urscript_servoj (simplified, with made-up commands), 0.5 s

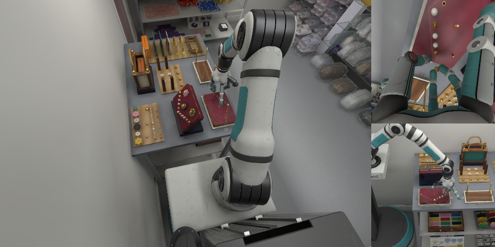R joints 15 40 96 0 45 -78, 608 -147 94, 0 1 -100, 46 89 0, 27, tips 0 -21 147, 109 -35 133, 12 17 147, -13 18 147, -111 -36 131. Torso joints 755. Base. Head -12 60. Camera 8 172 825, 49 -10 -87, -21 -98 0
servoj([0.2650, 0.6969, 1.6692, 0.0075, 0.7800, -1.3687])
rq_move(212)
set_thumb([0.000, -0.021, 0.147])
set_index([0.109, -0.035, 0.133])
set_middle([0.012, 0.017, 0.147])
set_ring([-0.013, 0.018, 0.147])
set_little([-0.111, -0.036, 0.131])
set_torso([0.755])
set_base([0.000, 0.000, 0.0000])
set_head([-0.2066, 1.0477])

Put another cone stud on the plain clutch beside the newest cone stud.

servoj([0.2690, 0.7146, 1.6724, 0.0027, 0.7556, -1.3692])
rq_move(218)
set_index([0.113, -0.036, 0.129])
set_middle([0.009, 0.017, 0.146])
set_ring([-0.009, 0.017, 0.145])
set_little([-0.113, -0.037, 0.130])
set_base([0.000, 0.000, 0.0001])
